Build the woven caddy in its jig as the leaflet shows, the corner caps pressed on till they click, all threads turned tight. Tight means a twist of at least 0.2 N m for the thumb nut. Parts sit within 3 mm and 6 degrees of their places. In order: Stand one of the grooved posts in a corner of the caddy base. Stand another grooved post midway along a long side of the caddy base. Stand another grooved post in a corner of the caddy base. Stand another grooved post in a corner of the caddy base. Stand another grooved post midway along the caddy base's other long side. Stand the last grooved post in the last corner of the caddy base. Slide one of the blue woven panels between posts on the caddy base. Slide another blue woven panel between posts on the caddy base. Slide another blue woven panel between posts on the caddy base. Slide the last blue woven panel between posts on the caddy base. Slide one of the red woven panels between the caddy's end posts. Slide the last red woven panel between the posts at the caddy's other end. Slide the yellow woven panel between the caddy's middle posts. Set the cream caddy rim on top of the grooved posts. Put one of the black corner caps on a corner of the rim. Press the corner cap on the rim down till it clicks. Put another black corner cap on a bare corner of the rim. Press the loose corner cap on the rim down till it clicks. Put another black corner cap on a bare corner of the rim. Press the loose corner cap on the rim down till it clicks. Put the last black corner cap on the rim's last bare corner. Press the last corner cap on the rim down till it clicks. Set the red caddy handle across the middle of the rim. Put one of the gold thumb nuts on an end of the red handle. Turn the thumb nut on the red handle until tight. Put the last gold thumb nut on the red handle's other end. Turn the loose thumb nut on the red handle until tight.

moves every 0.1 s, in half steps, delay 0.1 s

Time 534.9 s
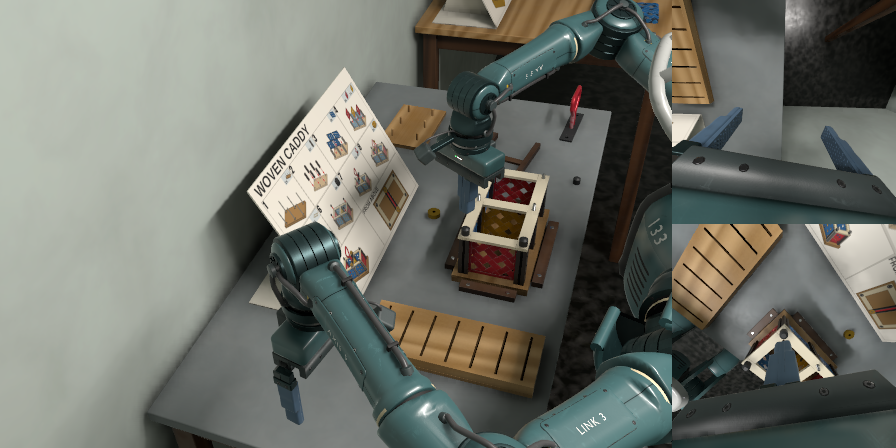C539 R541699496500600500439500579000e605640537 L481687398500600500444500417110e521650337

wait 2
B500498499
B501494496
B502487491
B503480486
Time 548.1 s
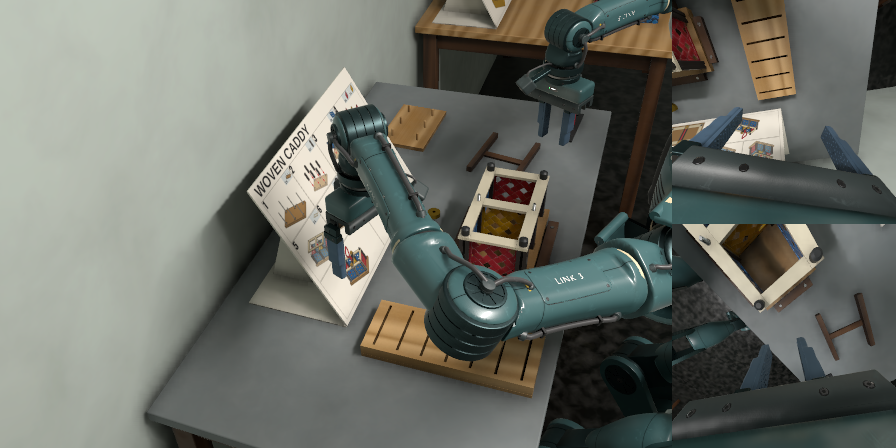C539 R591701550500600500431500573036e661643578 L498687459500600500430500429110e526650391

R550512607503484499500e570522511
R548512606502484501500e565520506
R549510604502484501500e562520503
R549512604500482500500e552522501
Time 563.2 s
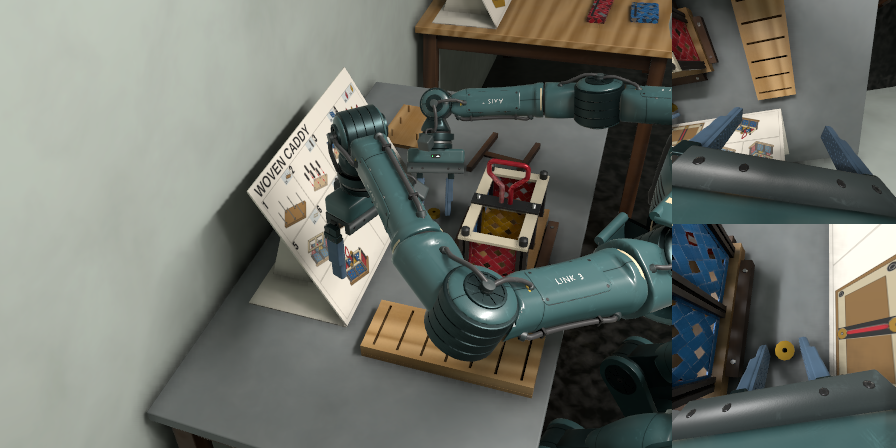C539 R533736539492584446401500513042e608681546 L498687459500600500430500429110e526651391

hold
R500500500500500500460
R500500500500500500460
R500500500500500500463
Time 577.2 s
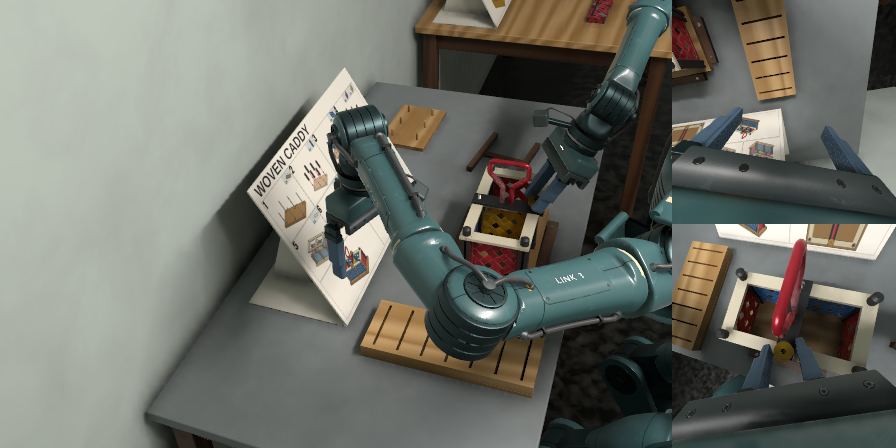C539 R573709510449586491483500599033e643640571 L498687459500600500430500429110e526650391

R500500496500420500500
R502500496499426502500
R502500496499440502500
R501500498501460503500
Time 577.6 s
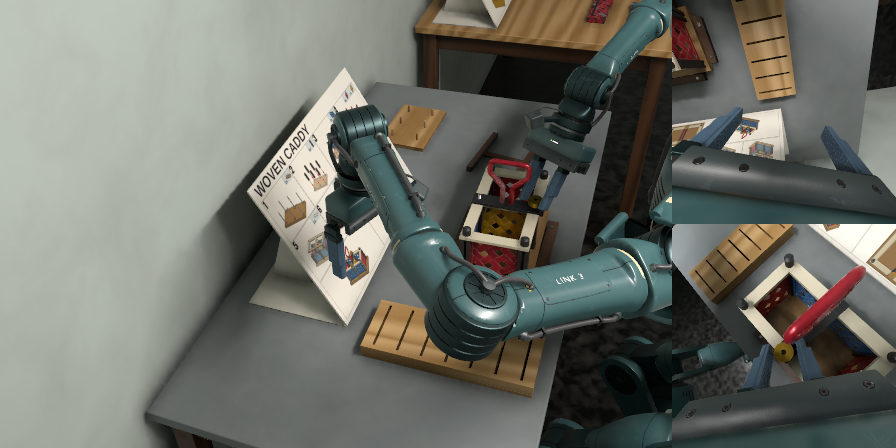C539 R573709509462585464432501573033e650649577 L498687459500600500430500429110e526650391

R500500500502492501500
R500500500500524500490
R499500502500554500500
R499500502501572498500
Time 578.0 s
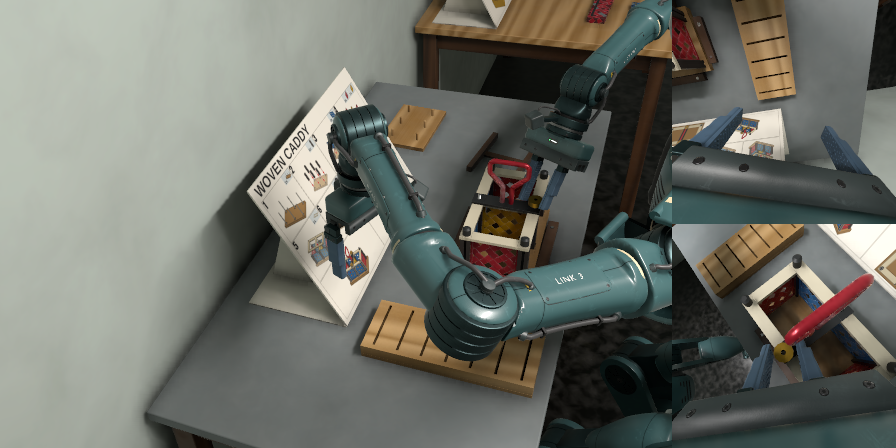C539 R573709509460585466436500577027e650649577 L498687459500600500430500429110e526650391

R498500504501582498500e472466479
R498500504500586500500
R500500504500590500500
R500500504498598499500
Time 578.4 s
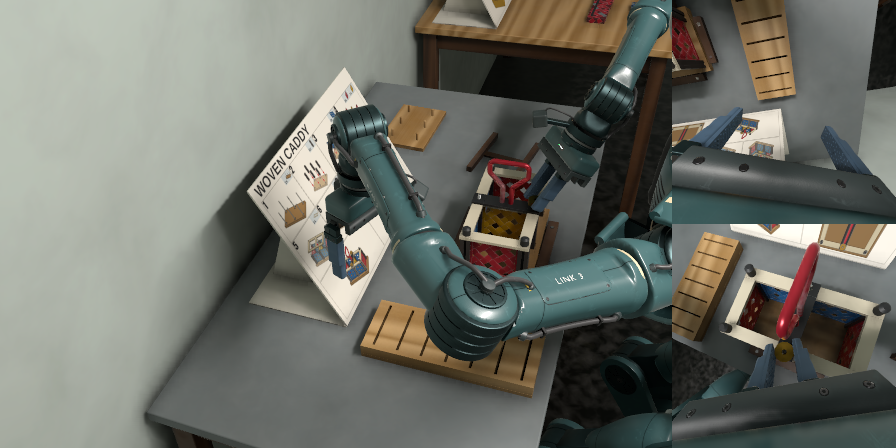C539 R573709509448585494488499599024e645642573 L498687459500600500430500429110e526650391

R502500505498606499500e416472433
R502500505498610499500
R503500503500610500500
R505498504499608502500e432492427
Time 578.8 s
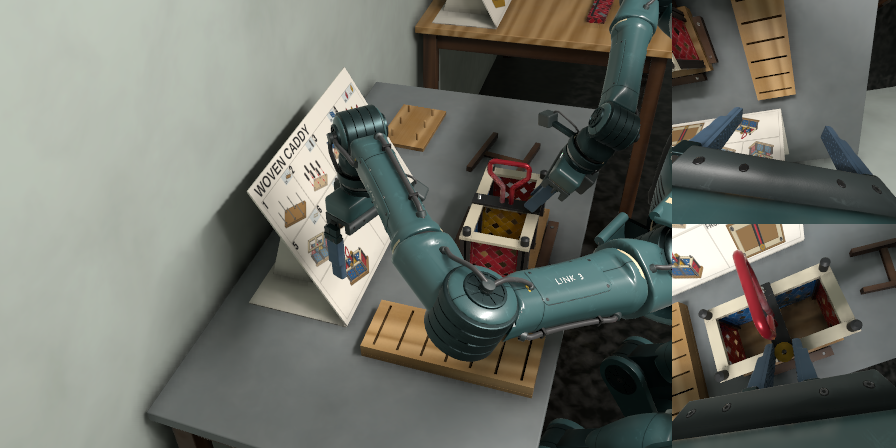C539 R573709511462585535567499575024e624636556 L498687459500600500430500429110e526650391

R506498502499606502500
R504498502498600499500
R504498500498586499500
R503498499499564502500
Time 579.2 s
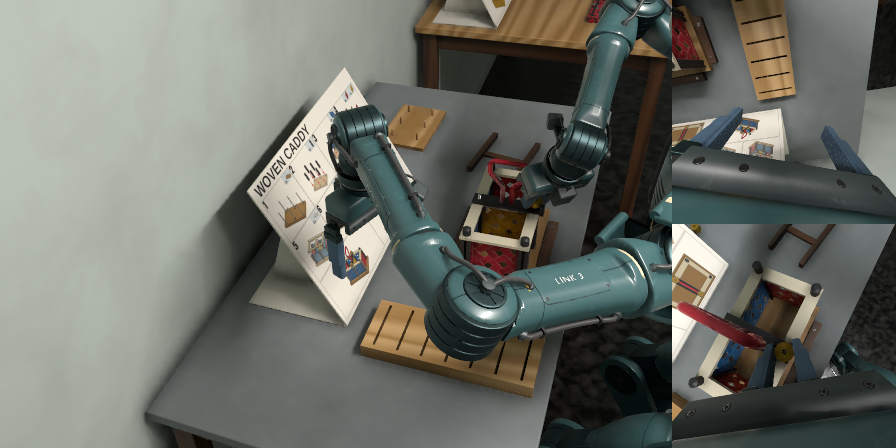C539 R574709511490586551598499520024e616637546 L498687459500600500430500429110e526650391

R503500499499536502500
R500498500499500502500
R498498499500466500508
R496498500500434500500
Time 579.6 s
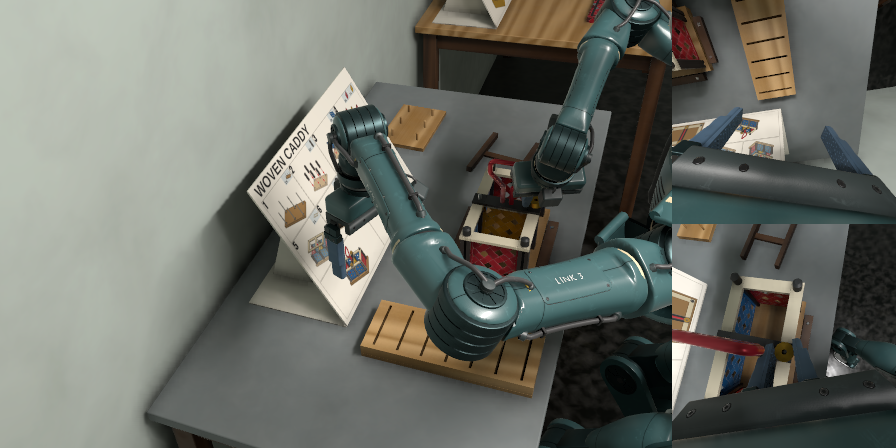C539 R574709511498586552600500504026e613638543 L498687459500600500430500429110e526650391

R496500500500414500500
R496502498500400500500
R497502497500394500500e561496566
R497502497500392500500
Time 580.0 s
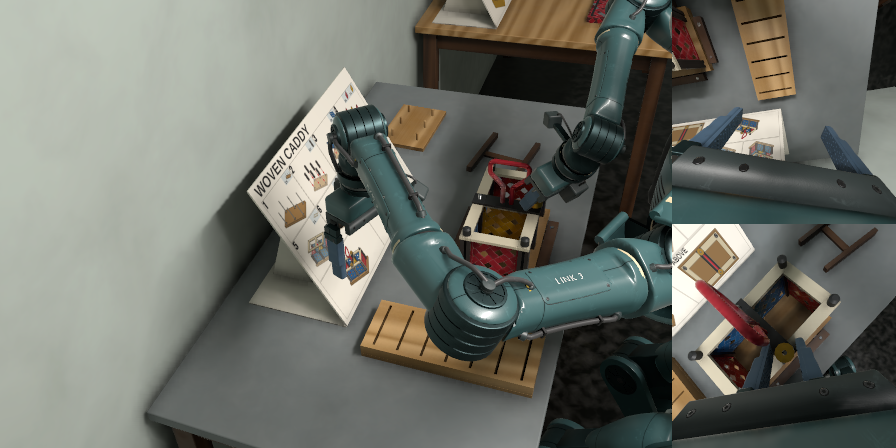C539 R573709511465586537572500569032e623636554 L498687459500600500430500429110e526650391

R497500497500392500500e581514579
R498500495500392500500
R498500495500394500500e585524565
R498502495500404500500e574512545
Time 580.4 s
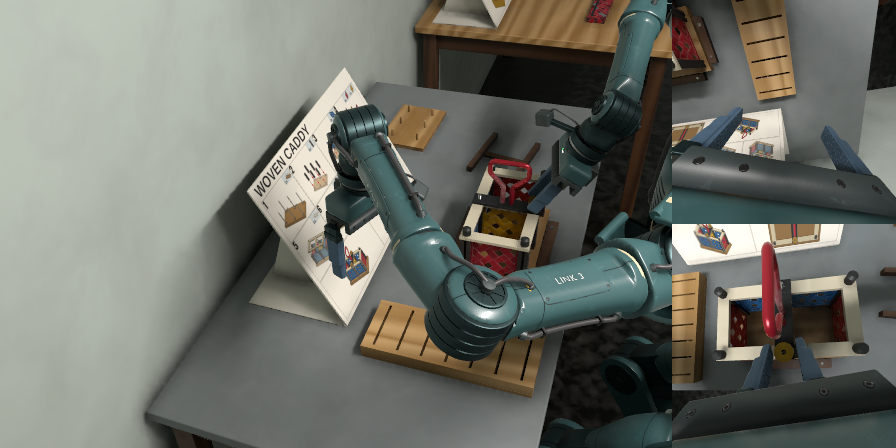C539 R573709510449586507513500599032e635639566 L498687459500600500430500429110e526650391

R500500496499412502500
R500498496499418502500
R502500496500420500500
R502500496502428501500
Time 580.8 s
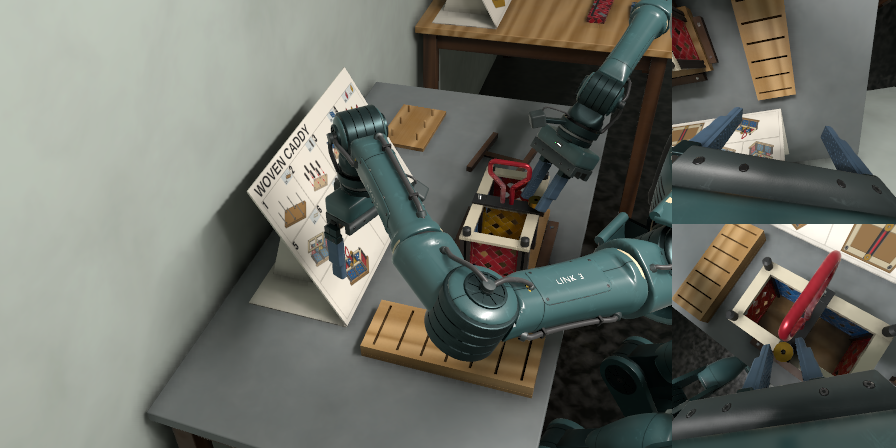C539 R573709509454586476454500589032e648643575 L498687459500600500430500429110e526650391

R502500496499442502500
R501500498499460502500
R500500500500478500500
hold
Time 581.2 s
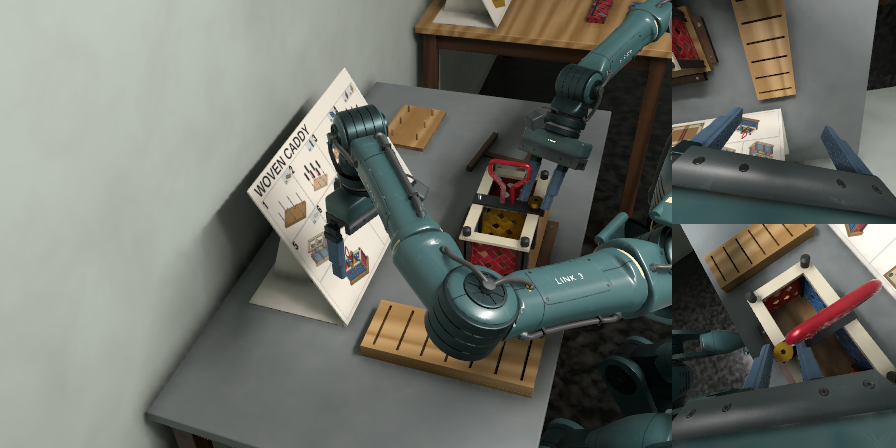C539 R573709509466585460424500565032e650652578 L498687459500600500430500429110e526650391

hold
R500500500502516501500
R500500500502536501490
R499498502502556501500
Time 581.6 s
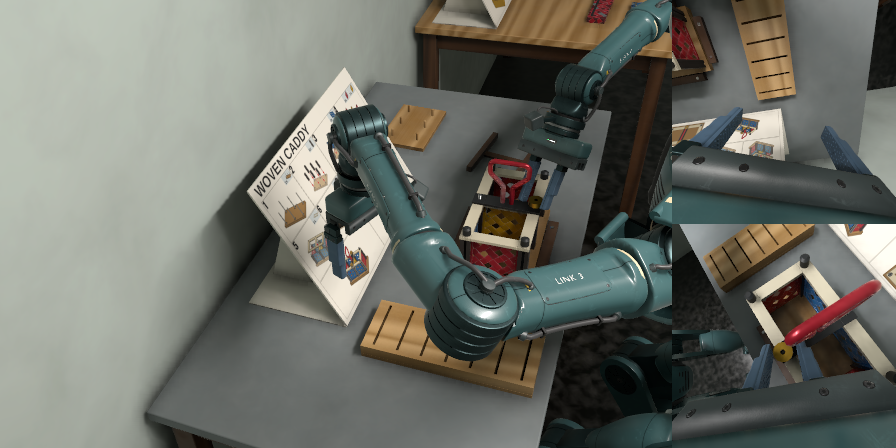C539 R573709509464586463429500570032e650651577 L498687459500600500430500429110e526650391

R499500502500568500500e489464484
R498500504500576500500e475476483
R498500504500582500500
R500500504500586500500
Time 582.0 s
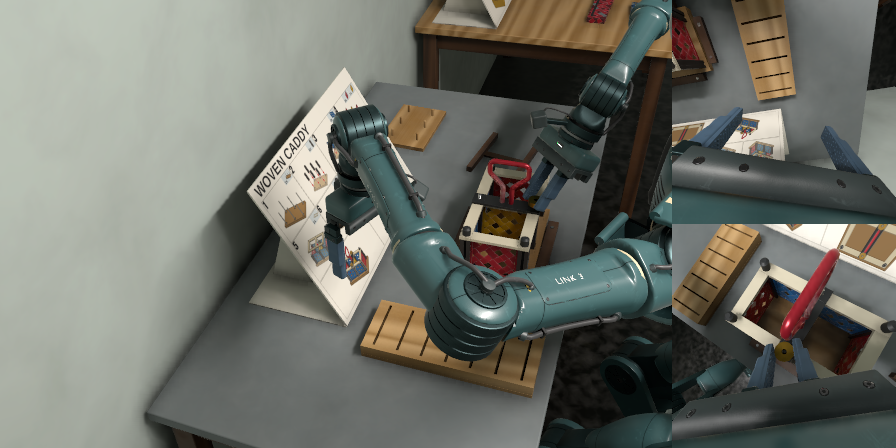C539 R573709509449585489477499597025e645643573 L498687459500600500430500429110e526650391

R500500504498594499500
R502500505498602499500e419470436
R502500505498608499500
R503498503498610499500
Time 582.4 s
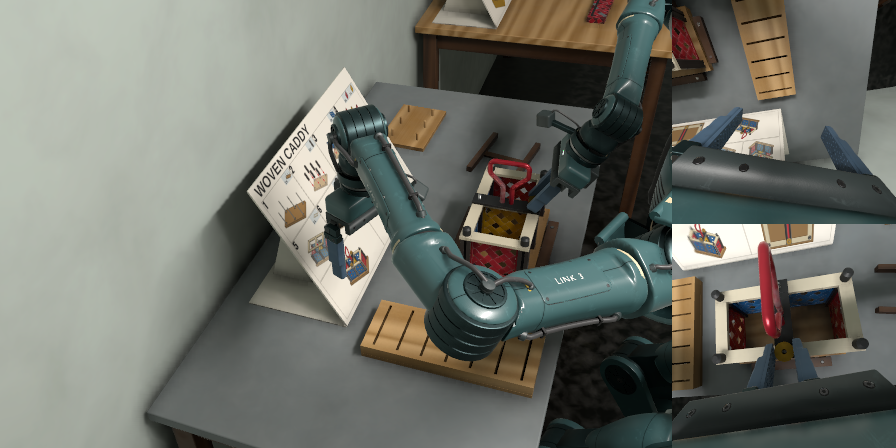C539 R573709510454585525546499589025e629637561 L498687459500600500430500429110e526650391

R505498504498610499500e428492425
R506498502499608502500
R506498502499602502500
R504498500500592500500
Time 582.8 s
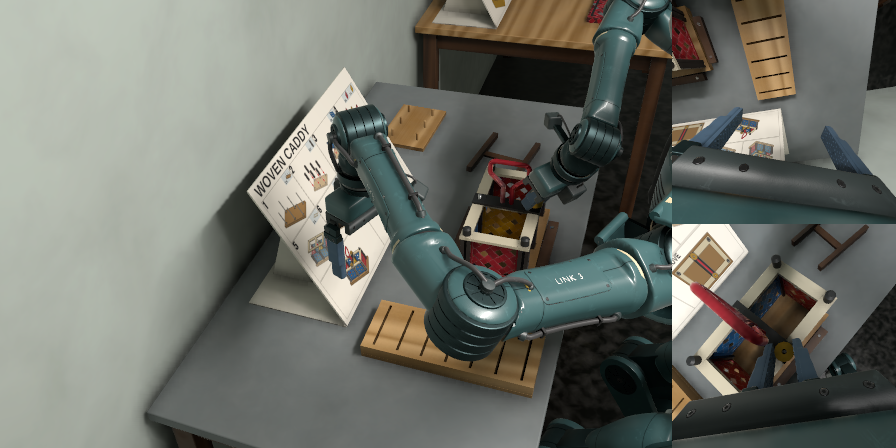C539 R574709511480585548591499540025e618636550 L497687459500600500430500429110e526650391

R504498500500572500500
R503498499500546500500
R500498500499508502500
R498498499499476502508
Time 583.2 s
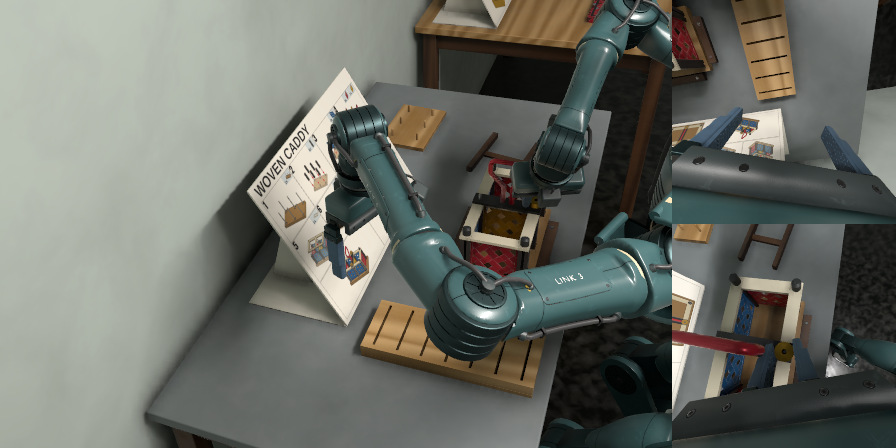C539 R574709511503586552600499497025e612639543 L498687459500600500430500429110e526650391

R497498501499442502500
R496500500500418500500
R496502500502402501500
R494502498500396500500e555492559
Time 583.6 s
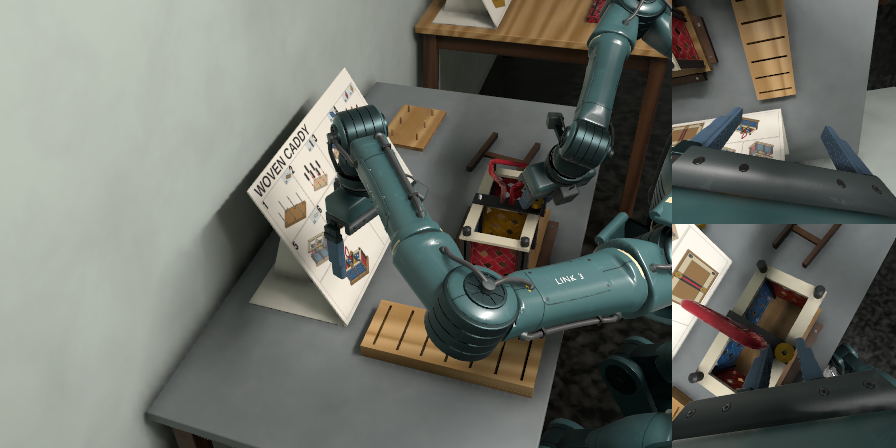C539 R574709511475585546587500549033e618637550 L498687459500600500430500429110e526650391

R495500496500394500500
R496500494500392500500
R498502495500392500500e584522578
R500502496500394500500
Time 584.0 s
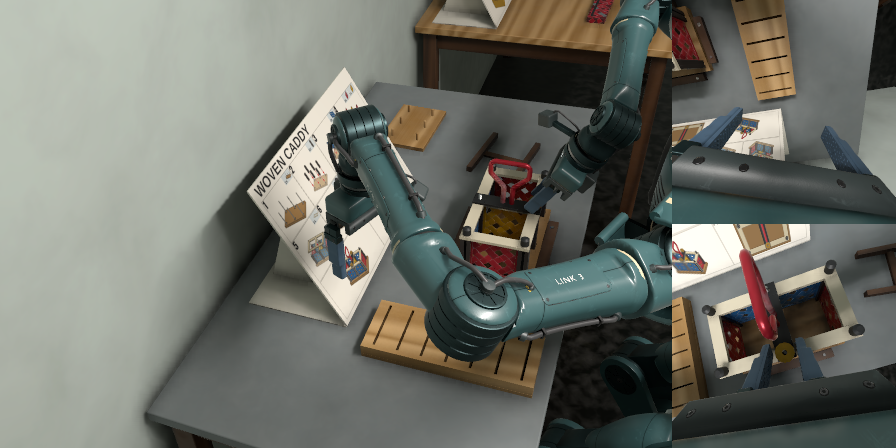C539 R573709510452586520538500593033e629638561 L498687459500600500430500429110e526651391

R500500496500402500500e581518555
R500500496500410500500e566512538
R497498497501416503500
R500498496499418502500
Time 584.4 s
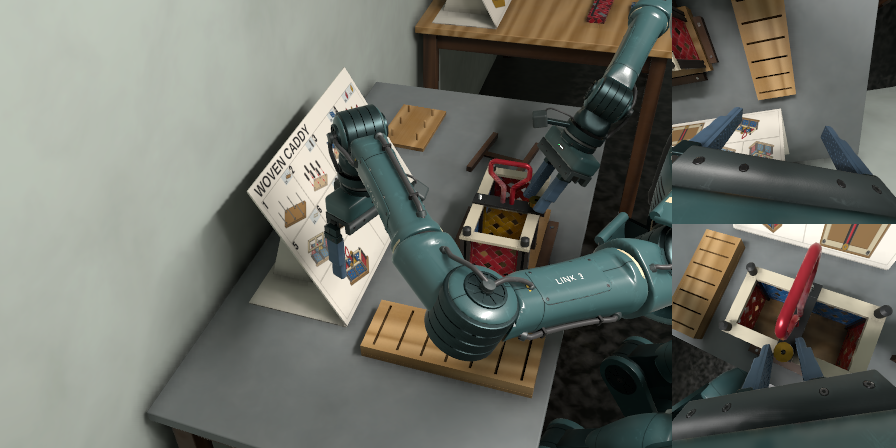C539 R573709509451586482464500593033e647643574 L498687459500600500430500429110e526651391

R502500496500424500500
R502500496500438500500
R502500496502456501500
R501500498502488501500
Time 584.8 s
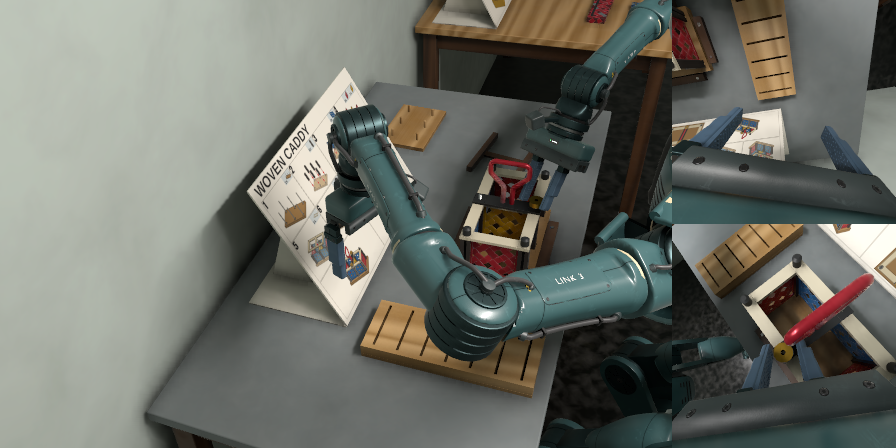C539 R573709508464585463428500569033e650650577 L498687459500600500430500429110e526650391

R499500502500522500490e502476494
R499500502500550500500
R498500504500568500500e489452480
R498500504500576500500e475468478
